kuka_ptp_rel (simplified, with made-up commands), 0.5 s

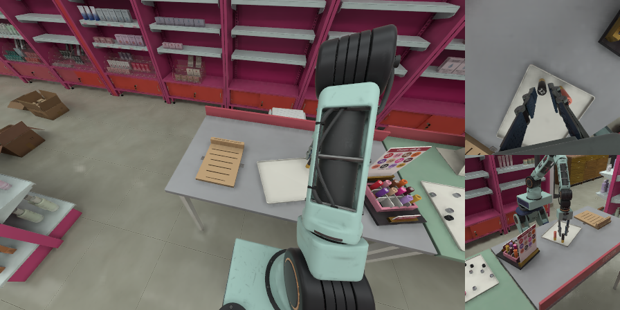R joints -10 41 -33 98 28 49 -5, 533 -123 84, 0 -1 -100, -49 -87 1, 31. Torso joints 361. Base. Camera -5 151 672, 62 14 -77, 22 -98 0

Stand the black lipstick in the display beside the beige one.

PTP_REL {A1 0.16, A2 0.31, A3 0.17, A4 -0.14, A5 0.11, A6 -0.09, A7 -0.04}
GRIP(0.0)
